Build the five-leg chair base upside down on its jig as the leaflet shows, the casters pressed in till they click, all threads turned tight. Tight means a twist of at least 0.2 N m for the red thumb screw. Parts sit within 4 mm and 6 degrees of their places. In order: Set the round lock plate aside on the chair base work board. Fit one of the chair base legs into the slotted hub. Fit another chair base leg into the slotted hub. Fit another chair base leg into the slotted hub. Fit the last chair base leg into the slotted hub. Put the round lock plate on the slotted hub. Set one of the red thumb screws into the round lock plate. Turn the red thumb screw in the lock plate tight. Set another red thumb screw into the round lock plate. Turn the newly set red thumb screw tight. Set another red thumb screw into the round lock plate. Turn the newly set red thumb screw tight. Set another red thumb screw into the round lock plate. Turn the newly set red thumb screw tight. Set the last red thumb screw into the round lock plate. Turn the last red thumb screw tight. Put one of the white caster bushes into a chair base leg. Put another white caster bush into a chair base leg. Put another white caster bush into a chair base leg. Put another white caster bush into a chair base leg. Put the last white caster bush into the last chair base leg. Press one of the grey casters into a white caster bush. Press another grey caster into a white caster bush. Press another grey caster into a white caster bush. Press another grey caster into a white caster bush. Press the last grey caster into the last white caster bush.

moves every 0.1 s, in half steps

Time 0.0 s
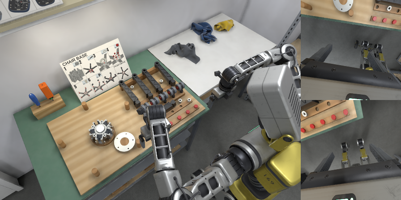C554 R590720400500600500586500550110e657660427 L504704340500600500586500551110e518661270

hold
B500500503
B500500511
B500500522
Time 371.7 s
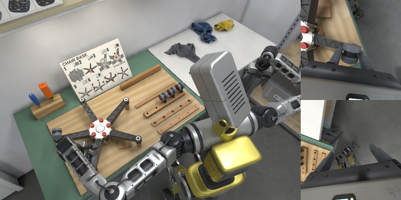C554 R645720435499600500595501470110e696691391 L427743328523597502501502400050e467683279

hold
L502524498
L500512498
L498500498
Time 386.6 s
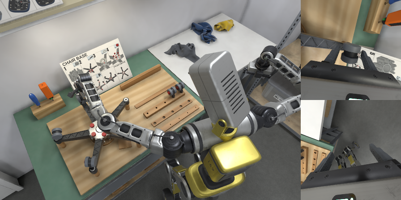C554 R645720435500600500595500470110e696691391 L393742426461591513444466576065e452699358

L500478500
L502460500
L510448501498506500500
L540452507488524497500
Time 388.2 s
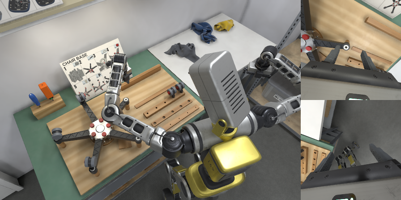C554 R645720435500600500595500470110e696691391 L462729438496600502574501567065e457694368

L608506521496568483500
L608508521498568482500
L606510520500568482500
L606512520502568482500
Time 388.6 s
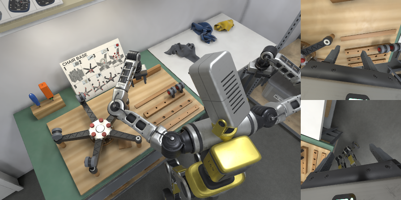C554 R645720435500600500595500470110e696691391 L486731443510600499597491520065e463696376

L606514520504568482500e534508538
L607516518506568481500
L606516520508566479500
L606520520510566479500
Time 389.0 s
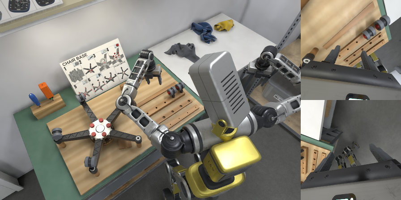C554 R645720435500600500595500470110e696691391 L506733446521598495594479475065e471699385

L604524520514564480500
L593528517514556482500
L577530513512546485500
L557534511509534489500
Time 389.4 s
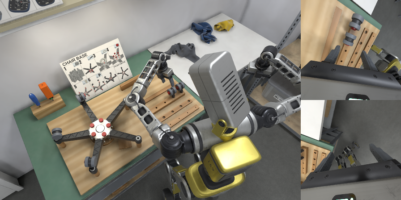C554 R645720435500600500595500470110e696691391 L530740450533594491566471431065e481705392

L539534509509524491500
L522528505505514494500
L508518501
L502510500
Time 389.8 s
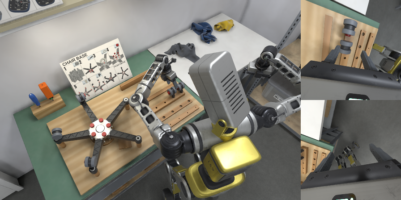C554 R645720435500600500595500470110e696691391 L536746452536593491556471422065e485708393

L500504500502500498500
hold
L500500500500500500500
L500500500
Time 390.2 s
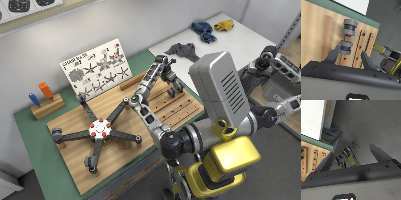C554 R645720435500600500595500470110e696691391 L536747452536593491556471422065e484709393

L498506500
L498514500
L498530500e496506496
L498542498
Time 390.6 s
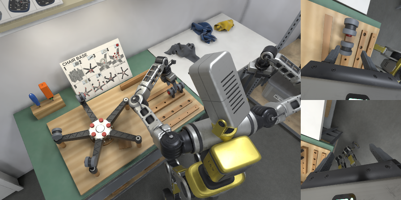C554 R645720435500600500595500470110e696691391 L536750451536593491556471422065e484710392

L498548498
L500548500
L500538500
L502524500
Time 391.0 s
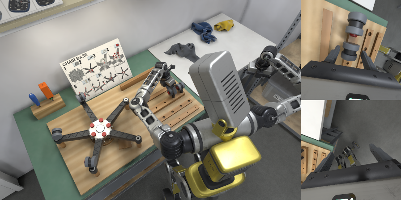C554 R645720435500600500595500470110e696691391 L535759451536593491556471422065e484714391

L500514500
L500508500
hold
hold
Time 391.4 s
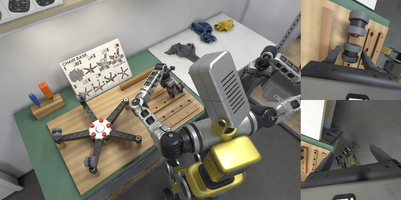C554 R645720435500600500595500470110e696691391 L536762451536593491556471422065e485715391

L500500500500500500460
L500500500500500500460
L500500500500500500460
L500500502500500500490
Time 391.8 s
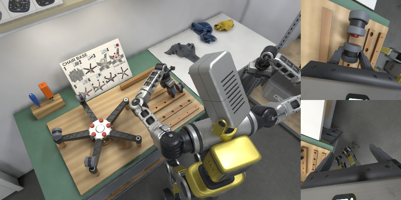C554 R645720435500600500595500470110e696691391 L536762451536593491556471422049e485715391

L500500502500500500490
L500500500500500500490
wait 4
L500492502
L500482502
L500464500
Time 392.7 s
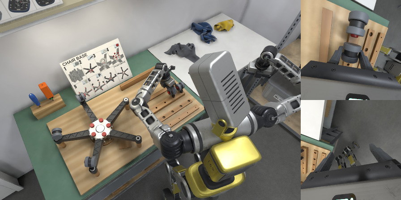C554 R645720435500600500595500470110e696691391 L536761451536593491556471422049e485714391

L498454498
L491440489500498500500
L483430474500496500500
L468430450500490502500
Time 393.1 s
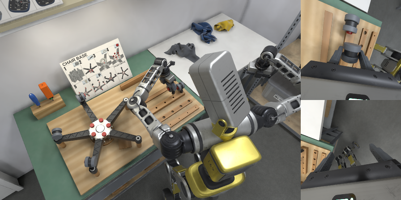C554 R645720435500600500595500470110e696691391 L534748449536593492557471423049e481710390

L454434428500486502500e427478449
L442444411500482502500
L435456400500478502500
L431468395500478502500
